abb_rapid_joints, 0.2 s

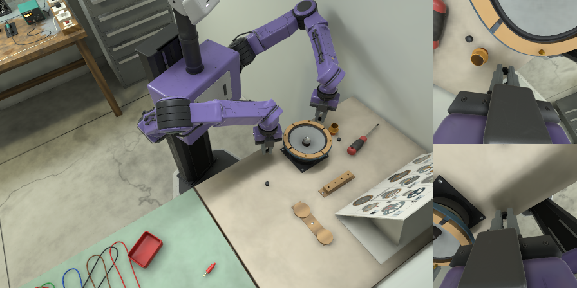R joints 141 11 53 113 -26 -67 133, 379 -2 48, 0 1 -100, -69 -72 0, 13. L joints 128 57 58 113 -41 -98 7, 462 240 62, 1 -2 -100, -95 -32 0, 13. Torso joints 610. Base. Camera 743 -567 1000, -45 39 -80, 75 65 -10
T_ROB_R: MoveAbsJ [141.1,10.5,53.3,113.0,-25.8,-66.8,133.1], vmax, fine, tool0;
T_ROB_R: g_MoveTo 13.0;
T_ROB_L: MoveAbsJ [127.8,57.4,57.6,113.1,-41.5,-98.4,7.5], vmax, fine, tool0;
T_ROB_L: g_MoveTo 13.0;
Set_torso [609.6];
Set_base [0.0,0.0,0.0];

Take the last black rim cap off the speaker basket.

T_ROB_R: MoveAbsJ [138.4,8.8,51.8,113.9,-30.7,-62.7,133.3], vmax, fine, tool0;
T_ROB_R: g_MoveTo 0.0;
T_ROB_L: MoveAbsJ [123.5,58.2,56.2,114.7,-47.9,-94.1,5.5], vmax, fine, tool0;
T_ROB_L: g_MoveTo 0.0;
